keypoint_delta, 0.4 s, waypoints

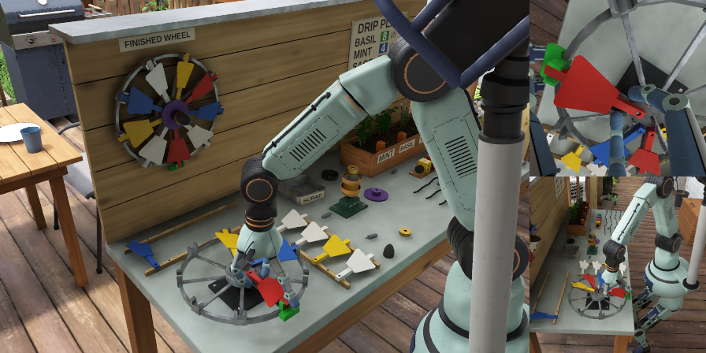R -8 685 761, 0 100 1, -66 0 75, 89, tips 0 -108 131, 22 11 146, -22 11 146. Base. Camera 1607, 0 49 87, 100 0 0

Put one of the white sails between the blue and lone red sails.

R500500500497500503503500497t500501500i497499501m503499501 B500500500
